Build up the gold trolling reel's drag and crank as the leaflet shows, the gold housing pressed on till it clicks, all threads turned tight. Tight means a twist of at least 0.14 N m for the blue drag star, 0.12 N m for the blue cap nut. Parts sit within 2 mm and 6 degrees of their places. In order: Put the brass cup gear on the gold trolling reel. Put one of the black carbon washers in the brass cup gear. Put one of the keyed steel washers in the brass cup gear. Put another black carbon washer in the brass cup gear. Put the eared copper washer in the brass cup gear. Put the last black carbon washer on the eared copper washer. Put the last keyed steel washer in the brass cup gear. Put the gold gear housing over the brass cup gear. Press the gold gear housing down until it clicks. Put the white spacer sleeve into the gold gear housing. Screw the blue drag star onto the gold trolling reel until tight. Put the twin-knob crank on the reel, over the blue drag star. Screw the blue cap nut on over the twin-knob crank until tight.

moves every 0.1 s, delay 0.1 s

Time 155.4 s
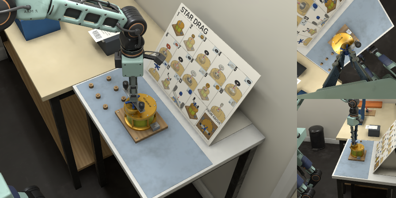C550 R491734450500600500494500400017e419626417

R501500499500555500500
R501500499500556500500
R501500499500556500500
R500500499499556500500
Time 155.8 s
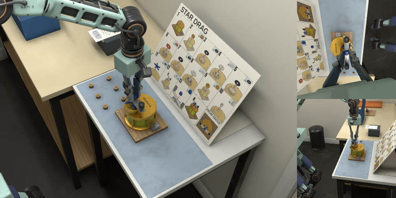C550 R491734450500600500422500437017e415628423

R500500499499555500500
R500500499499556500500
R500500499499556500500
R500500499499556500500e491511518
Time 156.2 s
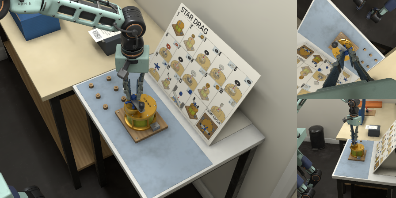C550 R491734450500600500401500514017e412631428

R500500499499555500500
R500500499499550500500
R500500499499543500500
R500500499499530500500
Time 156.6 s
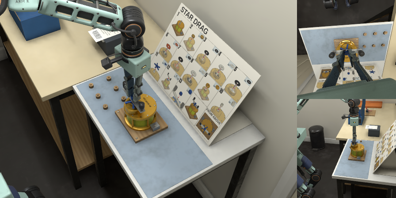C550 R491734450500600500440500580017e409635435

R500500499500516500510
R499500499500507500500
hold
hold
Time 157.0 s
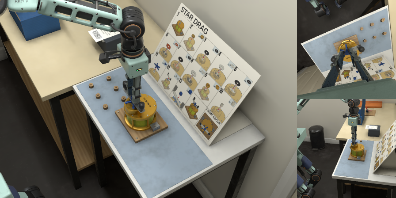C550 R491734450500600500459500591028e408637437

R500500501
hold
hold
hold
R500501500500486500500
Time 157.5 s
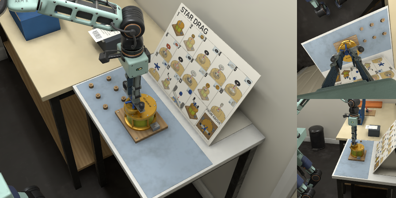C550 R491734450500600500459500591028e408637437

R500501500500471500500
R500500499500458500500
R501499499500449500500
R501499500500445500500
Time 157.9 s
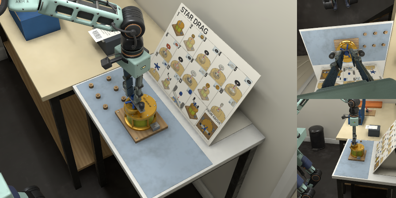C550 R491734450500600499428500569028e410635434

R501500500500444500500e506492487
R500500500500443500500
R500500500500443500500
R500499500500444500500
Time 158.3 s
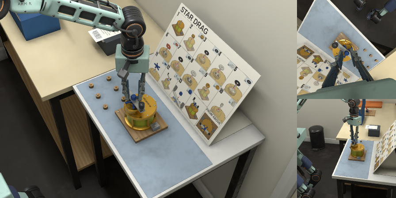C550 R491734450500600499400500493028e413631428

R500500500500444500500
R500500501500444500500
R500500500500443500500
R501500500501444500500
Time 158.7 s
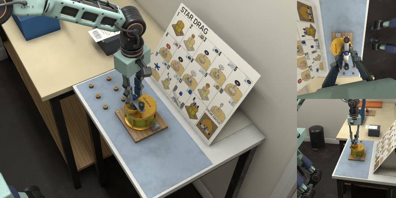C550 R491734450501600499439500421028e416628422

R501500500500444500500
R500500500500444500500
R500500501500444500500e506498491
R500500500500444500500
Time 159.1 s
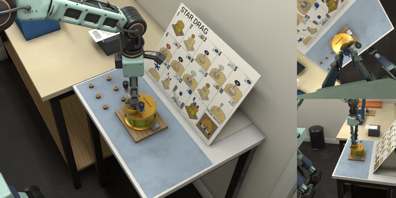C550 R491734450501600500518500402028e419626416

R500499501500444500500
R500499500500445500500
R500500500500443500500
R499501500500443500500
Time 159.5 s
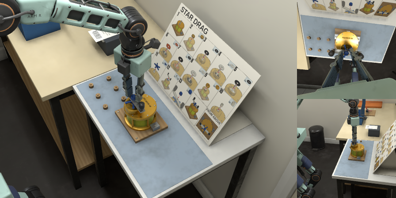C550 R491734450500600500585500447028e422625411

R499500500500444500500
R500500500500445500500
R500500500500445500500
R500500500500445500500
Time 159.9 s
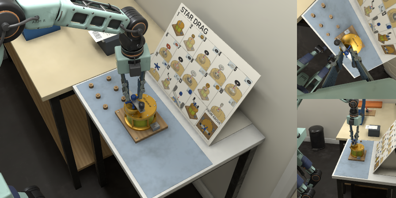C550 R491734450500600500596500529028e426625407

R500500500500444500500
R500500500500443500500e506501494
R499500500500443500500
R499500500500444500500
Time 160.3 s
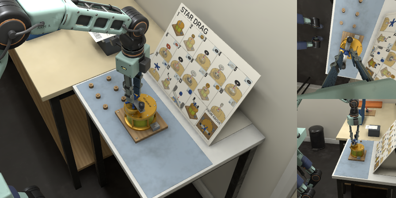C550 R491734450499600500543500590028e429625403

R500500499500445500500
R500500499500449500500
R500500499500457500500
R500500500500471500500
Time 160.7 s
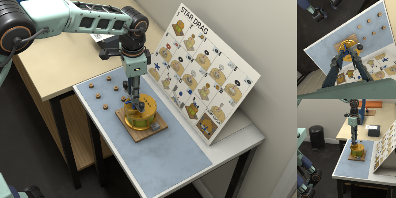C550 R491734450499600499464501593028e432626399

R500500500500483500472e506502491
R500500500
R500500499500498500500
R500500501
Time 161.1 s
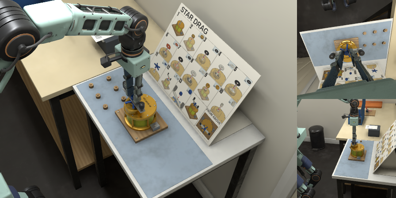C550 R491734450500600499438501578022e434626396

hold
hold
hold
hold
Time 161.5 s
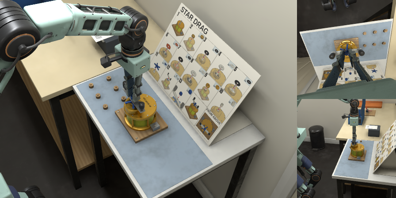C550 R491734450500600499438501578018e434626396

R500500500500514500500
R500500500500530500500
R500500500500543500500
R500500500500551500500
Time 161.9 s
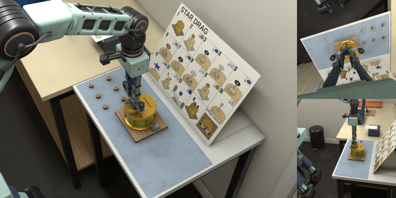C550 R491734450499600499456501590017e433626397

R500500500500554500500
R501500500500556500500
R501500500500556500500
R501500500500557500500
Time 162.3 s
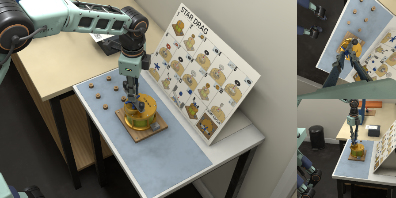C550 R491734450499600500533500594017e430625401

R501500500499556500500
R501500500499555500500
R501500500500556500500
R501500500500556500500
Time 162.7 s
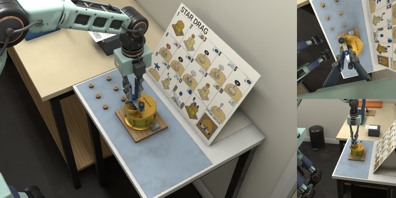C550 R491734450499600500592500538017e427625405

R501500500500556500500
R501500500500556500500
R501500499500556500500
R501500499500557500500
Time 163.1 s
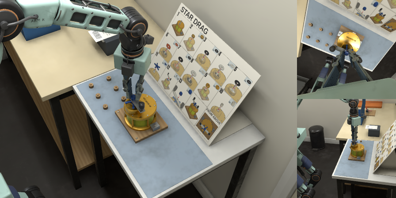C550 R491734450500600501590500457017e424625409

R501500499500557500500e492502514
R500500499500555500500
R500500499500556500500
R500500499500556501500
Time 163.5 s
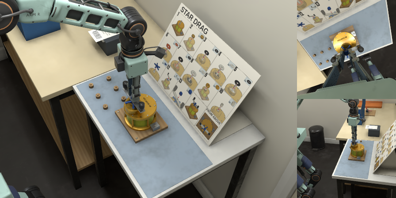C550 R491734450501600500528500404017e420625414

R500500499500557501500
R500500499500556500500
R500500500499555500500
R500500500499556500500
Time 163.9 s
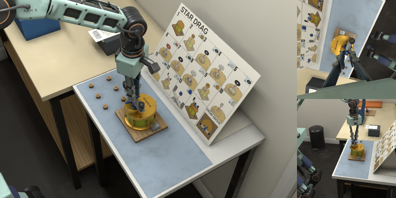C550 R491734450500600500448500415017e418627419

R500500500500556500500
R500500500500556500500e491507516
R500501500499556500500
R500501500499556500500
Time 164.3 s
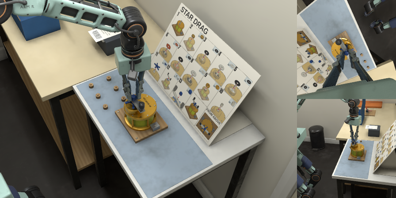C550 R491734450500600500401500483017e414629424

R500501500499556500500
R500501500500555500500
R500501500500550500500
R500501500500543500500
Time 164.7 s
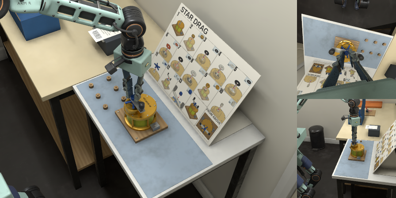C550 R491734450500600500421500561017e411633431

R500501500499531500500
R500501500499517500510
R500500500500507500500
hold
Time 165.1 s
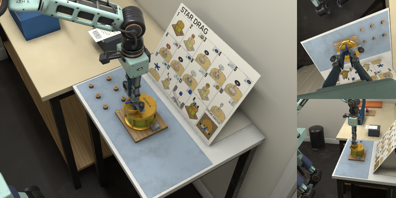C550 R491734450499600500457500590018e410635434

R500500500
hold
hold
hold
R500500500499486500500
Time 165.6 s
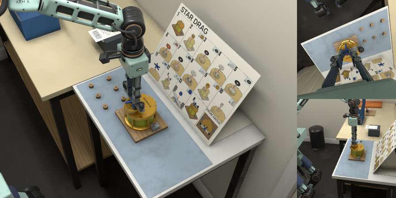C550 R491734450500600500459500591028e410635434

R500500500499471500500
R500500499500458500500
R501500499501448500500
R501500500501444500500
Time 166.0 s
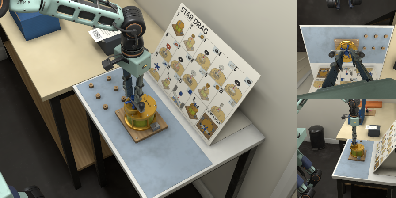C550 R491734450500600499421501562028e411633432

R500500500500444500500
R500500500500444500500e505493488
R500500500500444500500
R501500500500443500500
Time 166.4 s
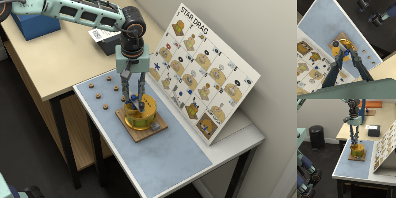C550 R491734450500600499401500483028e414630426

R500500500500443500500
R500499500500444500500
R500499500500445500500
R501500500500445500500
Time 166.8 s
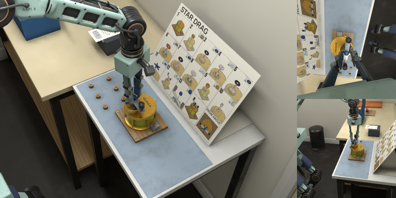C550 R491734450501600499448500415028e417627420

R501500500500444500500
R500500500500445500500
R500500501500444500500
R500500501500443500500
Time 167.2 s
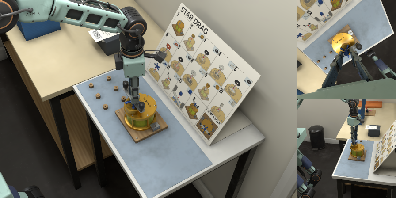C550 R491734450501600500528499404028e421626414

R500500500500443501500
R500500500500444501500
R500500500500445500500
R499500500500445500500e504499493
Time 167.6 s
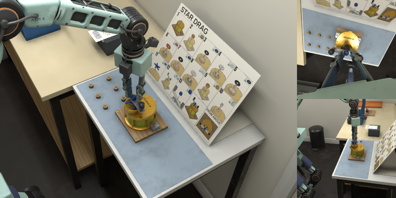C550 R491734450500600500590500457028e424625409

R499500500500444500500
R500500500500444500500
R500500500500444500500
R499500500500444500500
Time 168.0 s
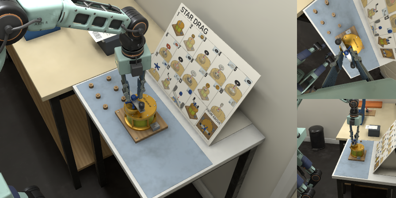C550 R491734450500600500593500538028e427625406

R499500500500443500500
R500500499500443500500
R500500500500443500500
R500500500500444500500
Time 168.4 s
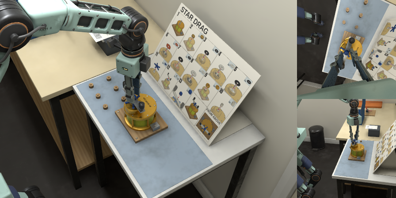C550 R491734450500600499532501595028e430625401

R500500500500446500500
R500500499500449500500
R500500499500457500500
R500500500500471500500
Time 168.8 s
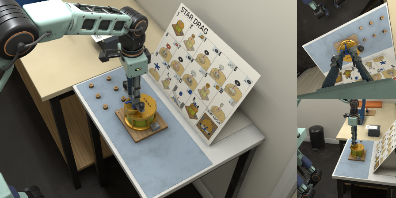C550 R491734450500600499457501590028e433626397

R500500500500483501472
hold
R500501500500498500500
hold
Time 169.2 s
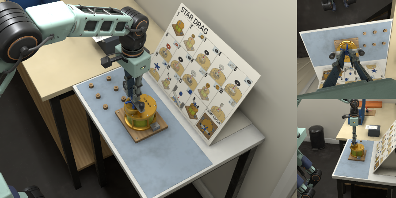C550 R491734450499600499438500578018e435627395

hold
hold
hold
hold
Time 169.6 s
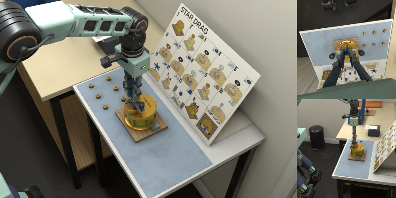C550 R491734450500600499437500578017e435626395

R500500500500514500500
R500500500500530500500
R500500500500543500500
R500500500500552500500
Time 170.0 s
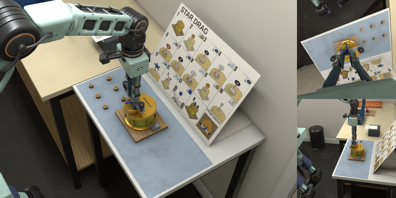C550 R491734450499600499463500593017e434626396

R500500500500555500500
R501500500500557500500
R501500500500556500500
R501500500500555500500
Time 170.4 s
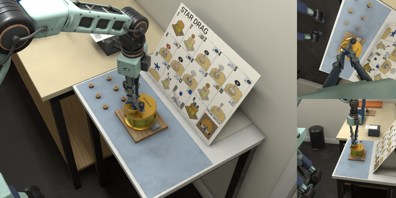C550 R491734450499600500543500590017e431625400

R501500500500556500500
R501500500499556500500
R501500500499556500500
R501500500500556500500
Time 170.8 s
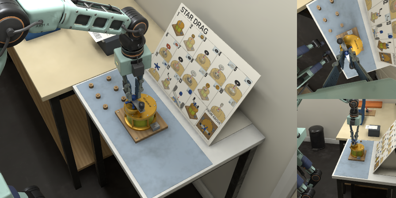C550 R491734450500600500596500529017e428625404

R501500499500557500500
R501500499500557500500
R501500499500557500500
R501500499500557500500
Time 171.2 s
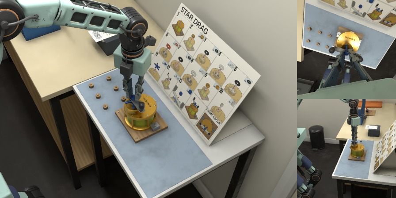C550 R491734450500600501585500447017e425625408

R501500499500555500500
R501500499500556500500
R500500499500557500500
R500500499500556500500
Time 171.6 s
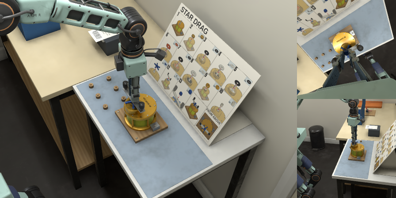C550 R491734450501600500518500402017e422625412

R500500499500555500500e492504515
R500500499500557500500
R500500499500557500500
R500500499500557500500
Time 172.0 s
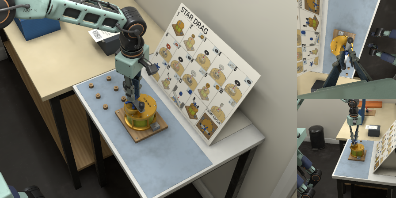C550 R491734450501600500438500421017e418626418

R500500499500556500500
R500500499500557500500
R500500500500556500500
R500500500499555500500
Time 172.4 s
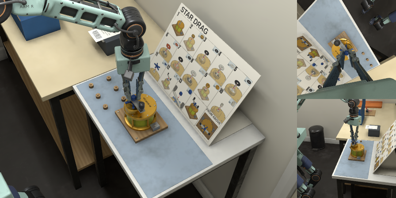C550 R491734450500600500400500493017e415628423

R500500500499557500500
R500500500500555500500
R500500500500551500500e493510516
R500500500500543500500
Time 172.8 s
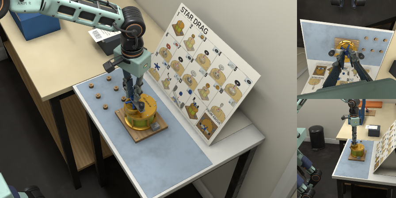C550 R491734450500600499427500568017e412632429

R500500500500530500500
R500500500500517500510
R500500500500507500500
R500500500500502500500
